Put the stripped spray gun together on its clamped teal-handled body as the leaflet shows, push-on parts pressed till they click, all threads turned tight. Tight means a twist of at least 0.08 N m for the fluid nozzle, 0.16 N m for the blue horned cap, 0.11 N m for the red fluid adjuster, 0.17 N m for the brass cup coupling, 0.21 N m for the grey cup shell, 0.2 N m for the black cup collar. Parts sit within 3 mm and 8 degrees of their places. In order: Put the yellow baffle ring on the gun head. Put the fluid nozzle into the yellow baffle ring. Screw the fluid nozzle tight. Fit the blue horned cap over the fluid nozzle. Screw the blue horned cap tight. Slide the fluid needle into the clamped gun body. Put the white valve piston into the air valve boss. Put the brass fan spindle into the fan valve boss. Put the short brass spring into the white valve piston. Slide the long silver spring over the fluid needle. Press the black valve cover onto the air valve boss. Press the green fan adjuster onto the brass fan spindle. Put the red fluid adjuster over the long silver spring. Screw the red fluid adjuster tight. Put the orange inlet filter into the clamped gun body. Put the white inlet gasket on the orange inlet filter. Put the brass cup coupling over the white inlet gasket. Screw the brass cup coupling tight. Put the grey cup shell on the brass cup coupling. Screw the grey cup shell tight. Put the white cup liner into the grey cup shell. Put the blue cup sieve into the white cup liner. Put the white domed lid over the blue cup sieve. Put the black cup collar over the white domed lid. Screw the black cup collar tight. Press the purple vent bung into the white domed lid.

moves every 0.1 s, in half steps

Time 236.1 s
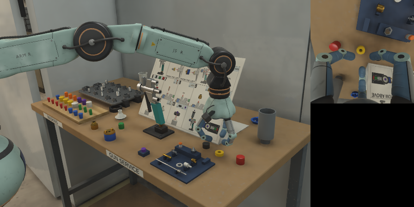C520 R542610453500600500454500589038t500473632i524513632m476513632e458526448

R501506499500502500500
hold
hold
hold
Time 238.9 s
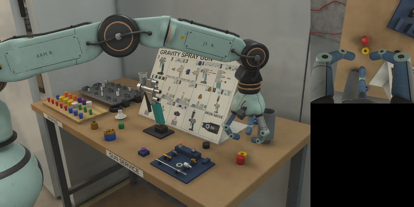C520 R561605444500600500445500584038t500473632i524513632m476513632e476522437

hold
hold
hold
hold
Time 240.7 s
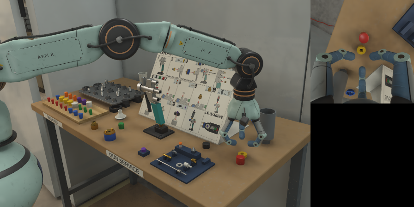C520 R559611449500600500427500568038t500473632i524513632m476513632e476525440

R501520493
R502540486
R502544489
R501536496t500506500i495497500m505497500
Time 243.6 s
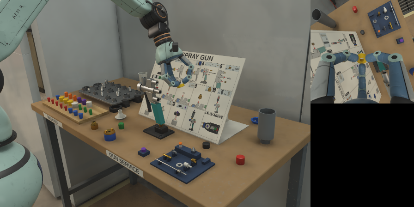C520 R514572490533588466407537507019t500481633i515509633m485508633e434472466

R423452590448456492500
R420464587443458495500
R416476586435458498500
R410496583424458502500
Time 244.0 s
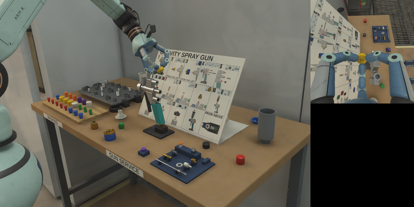C520 R497563509552567447415535461019t500481633i515508633m485508632e424475480

R406518577415460505500
R410544559407466509500
R422564537406472510500
R440574514410482511500
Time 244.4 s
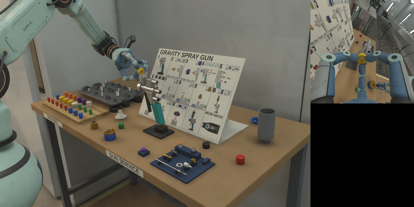C520 R478569522567528431430493429019t500481633i515508633m485508632e416495502

R457572497421490511500
R478556486445496508500
R494536479469500505500
R506520481
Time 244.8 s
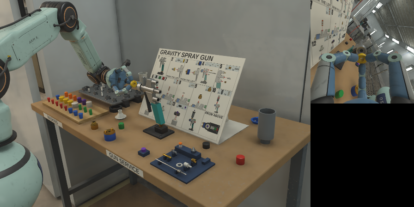C520 R472580520570501429435460436019t500481633i515508633m485508632e415513510

R510508485496500502500
R508502491
R504500496
hold
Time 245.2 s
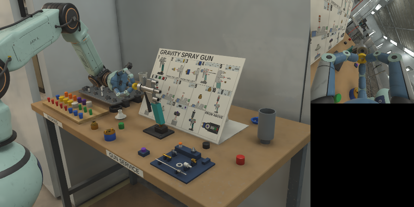C520 R474581517570500429435458437019t500481633i515509633m485508632e416513510

hold
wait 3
R507498495
R515494489500500497500
R518496486
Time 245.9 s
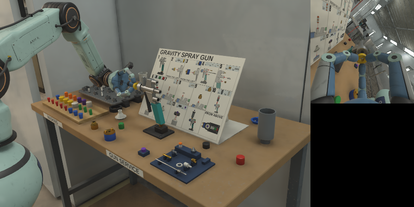C520 R475580516570499429435458437019t500481633i515509633m485508632e417512509

R516498485
R512500487
R509500490
R511500488
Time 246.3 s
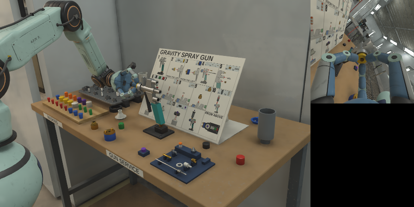C520 R478580514570499428435459437019t500481633i515509633m485508632e419511508

R512500487
R513500485
R519500482
R519500482
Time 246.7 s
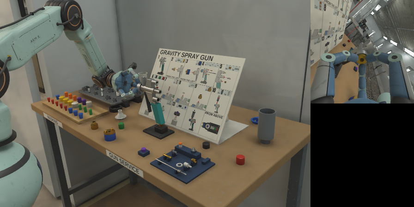C520 R479580513570499429435459436020t500481632i515509632m485509631e420511508

R515500484
R508500491
R501500499
R499500501
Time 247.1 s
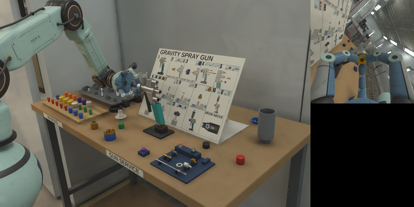C520 R479580513570499429435459437020t500481632i515509632m485509631e420511508

R497500503
R497500503
R497500503
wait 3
Rt500504497i494497496m506497496
R496500504501500499500t500500499i499500500m501500500
Rt500498500i502501500m498501500
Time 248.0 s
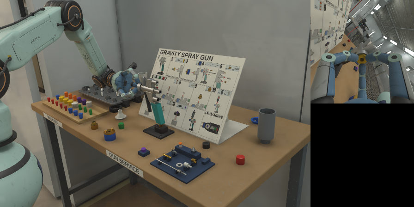C520 R479580513570499428434459437019t500481632i515509633m485509633e420511508

Rt500495500i504502500m496502500
Rt500496501i505503500m496502500
Rt500498500
R500498500i501501500
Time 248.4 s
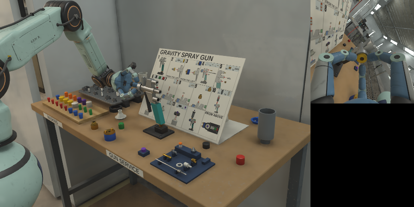C520 R479580513570499428434459436028t500477633i519511633m481511633e419511508

R488494505504500498500t500501500
R475484507513500498500
R468466493537502495500
R471450472559506491500
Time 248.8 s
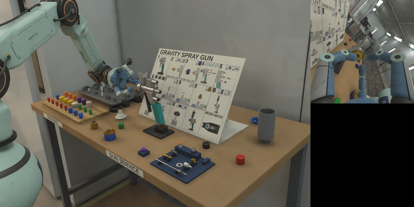C520 R474577514570507429433470432028t500478633i519511633m481511633e416504506

R484442443579514489500
R499446419593522489500
R526466401598532488500
R549490394594538493500
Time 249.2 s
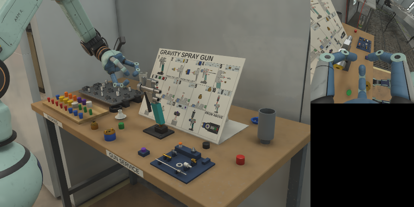C520 R474568498562547437423520439028t500478633i519511633m481511633e415473484

R566512398585544498500
R575530409572544500500
R583542416562544502500
R584550420557544505500
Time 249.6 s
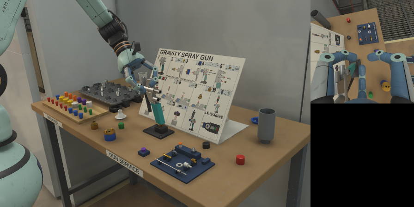C520 R490575477543578455410542487028t500478633i519511633m481511633e421462463

R584554423553544509500
R585560425549546511500
R582562428546550514500
R582564428546554517500
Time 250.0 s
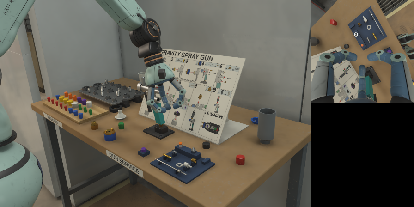C520 R507588462522595476411530535028t500478633i519511633m481511633e436467454

R577564434542554519500
R563560444537550522500
R544554459528536517500
R525544474516520509500
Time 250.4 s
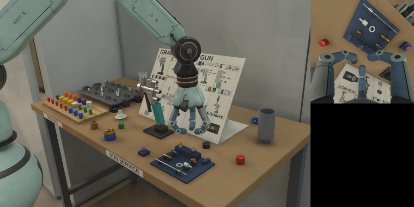C520 R521601450503600498428503569028t500478633i519511633m481511633e455481444

R511532488506510505500
R503520497
R500512500
hold
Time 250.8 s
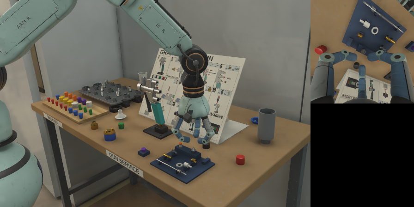C520 R523606448500600500431500572028t500478633i519511633m481511633e458485443

R500502500
hold
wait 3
R499494501
R499490504
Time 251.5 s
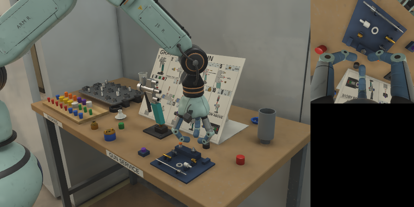C520 R523606448500600500431500572028t500478633i519511633m481511633e458485443

R499496504500498500500
R500508503
R500510500
hold
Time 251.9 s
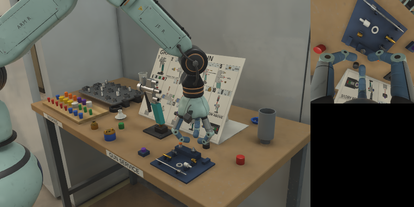C520 R523607449500600500430500572028t500478633i519511633m481511633e458485443

R500502500
hold
hold
hold
hold
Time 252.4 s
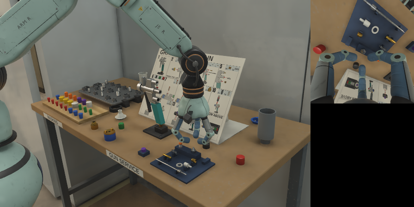C520 R523607449500600500430500572028t500478633i519511633m481511633e459485443

R497518495
R494538489499502499500
R494542492
R497534497500500500500t500506500i495496500m505497500
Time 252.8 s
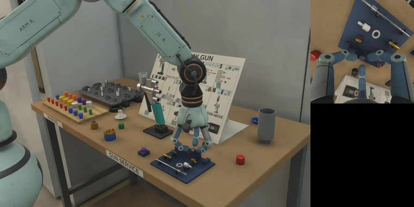C520 R522614447500600500431501572027t500478633i519511633m481511633e461488443

R500520500t500501499i498498499m502499499
Rt500505497i492495495m508496495
Rt500504500i495497500m504498500
Rt500503501i497498501
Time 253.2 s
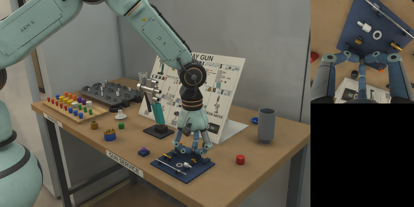C520 R522616447500600500431500572014t500484632i512507631m487508631e462490443

Rt500502501i498499502m502499502
Rt500504501i501501501m499500501
Rt500504500
Rt500503497i494497496m506497496
Rt500506494i487492490m513492490
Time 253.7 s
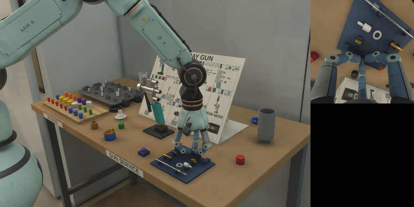C520 R522615447500600500431500572012t500488632i512507632m487507632e462490443

R500498500t500510491i482489485m518490485
R500484500t500510493i484491487m516491487
R499470501
R495464506499498499500
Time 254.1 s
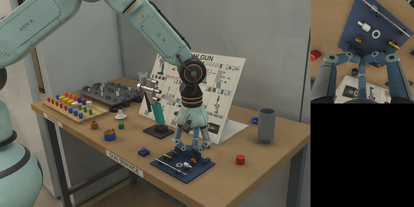C520 R521612447500600500431500572010t500487631i511506632m488506631e460488443

R487460512497494497500
R465454528490480494500
R446446543479464487500
R428442554469452483500
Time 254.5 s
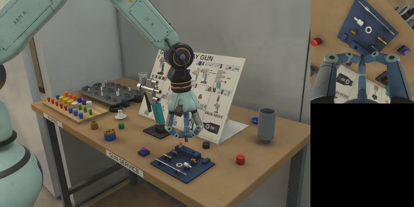C520 R515602453507599492421510560010t500487631i511506632m488506632e451477448

R416440559462442483500
R412442561458440484500
R409444561455440487500
R408448562451442492500
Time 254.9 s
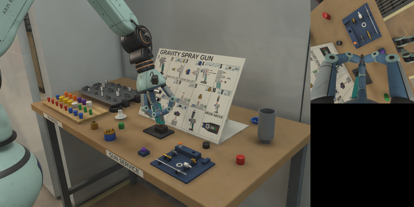C520 R496589465528592471407533513010t500487631i511506632m488506631e430464457

R409452564447446496500
R411456568442446499500i483492487m517492488
R414462573434446503500
R420474581425446506500
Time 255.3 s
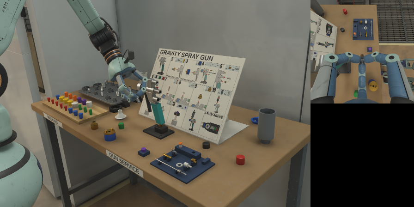C520 R476579479547573451413529460010t500487631i511506632m488506632e417463468

R431482591418448511500
R449494599413454517500
R470508604409462518500
R490520606405470520500i483492486m517492486
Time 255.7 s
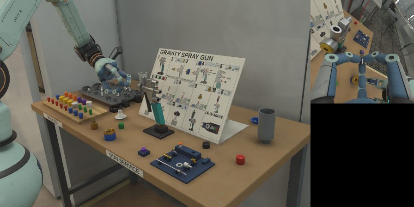C520 R465575500564541434434484426009t500487631i511506632m488506632e413479492

R506526602406478521500
R518528585416486522500
R527528564432492517500
R531522538453496511500
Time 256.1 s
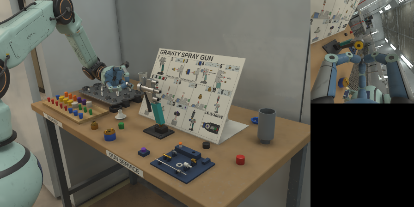C520 R469579519569507428448435444009t500487631i511506632m488506632e413508510

R529514512473500506500
R522508496487500502500
R514506491
R507502493
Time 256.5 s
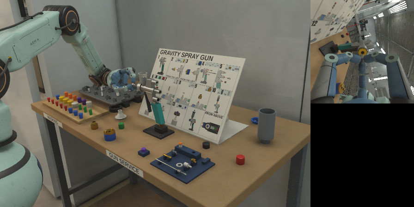C520 R473581520569499428450427453009t500487631i511506632m488506632e416515511

R504500496
hold
hold
hold
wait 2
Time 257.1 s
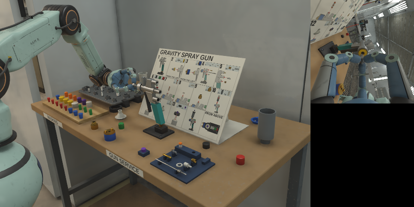C520 R474581520569499428450427453010t500487631i511506632m488506632e416515511

R502500494499504499500
R504498490499508499500
R508498488499508499500t500509493m518493485
R512498487
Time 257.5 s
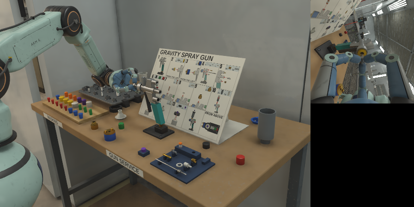C520 R475581518566498425447427456010t500487631i511506632m489506632e417516510

R512500487
R512500487
R513500485
R513500485
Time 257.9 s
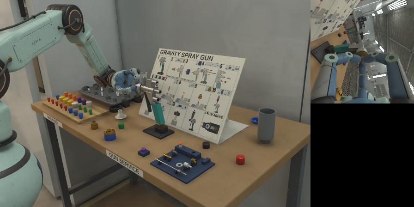C520 R478580514566498425447428456010t500487631i511506632m489506632e419515509

R508500491
hold
hold
R504500496531500468500
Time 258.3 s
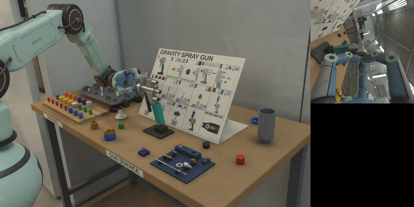C520 R478580514566498425445430454010t500487631i511506632m489506632e420514509

R504500496562500432500
R504500496574500419500
R504500496573500420500
R504500496574500419500
